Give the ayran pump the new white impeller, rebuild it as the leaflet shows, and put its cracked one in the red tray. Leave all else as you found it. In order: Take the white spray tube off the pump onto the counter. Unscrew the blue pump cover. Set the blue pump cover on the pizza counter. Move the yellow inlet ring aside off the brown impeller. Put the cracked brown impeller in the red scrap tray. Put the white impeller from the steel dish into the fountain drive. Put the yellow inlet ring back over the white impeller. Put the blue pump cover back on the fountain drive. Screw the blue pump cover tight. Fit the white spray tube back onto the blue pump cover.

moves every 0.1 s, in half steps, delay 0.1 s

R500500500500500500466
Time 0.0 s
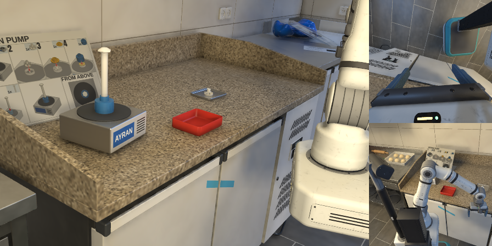C520 R643588611500600501474501403110e619480536

R481496494499508502500
R451492487499520506500
R422488478498532510500
R405486473497540512500
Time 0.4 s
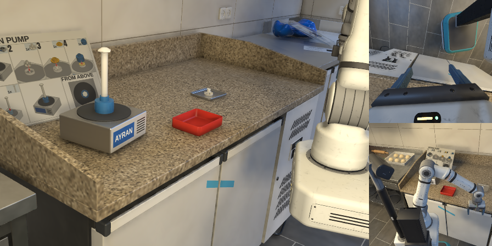C520 R634587608496600500462499408085e616479532

R395484470494544513500
R389484468493546515500
R389484470492546514500
R389484470492546514500
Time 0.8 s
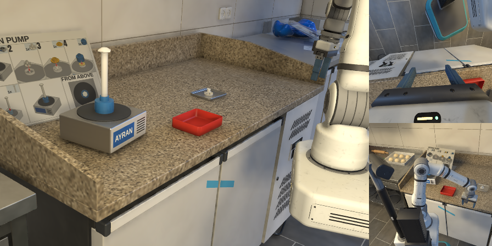C520 R615584603488599499438492422076e612477526

R390482471490546513500
R391482469489546515500
R391484469487544514500
R389484468487544514500
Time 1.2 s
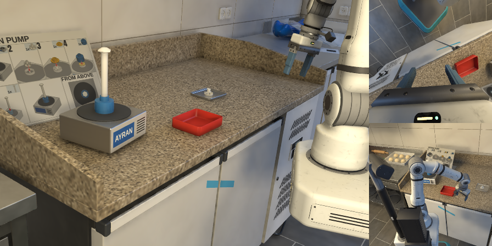C520 R592581596479598497417480447076e608476519

R389482470485544513500
R389482470485544513500
R390482471483544514500
R391482469481544513500
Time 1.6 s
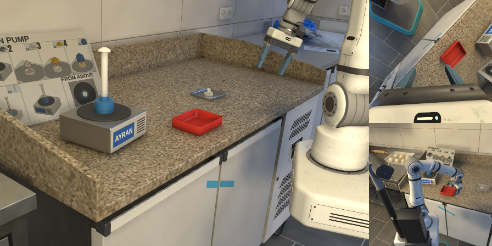C520 R566577589468595495407468483076e607475514

R390482471481544513500
R389482470481544513500
R389482470479542513500
R390482471479542513500
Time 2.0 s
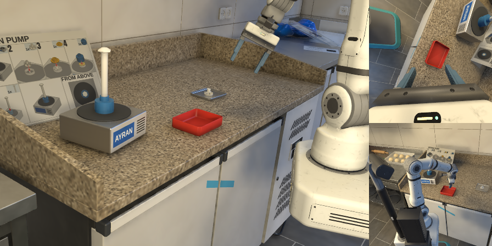C520 R543573582459591494410460517076e605475513

R390482471477542512500
R390482471477540512500
R389482470475540513500
R389482470475540513500
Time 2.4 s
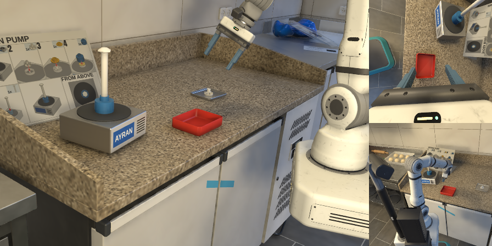C520 R520569576450586492423459549076e601476516

R390482471473540512500
R390482471473538512500
R389482470471538511500
R389482470471536511500
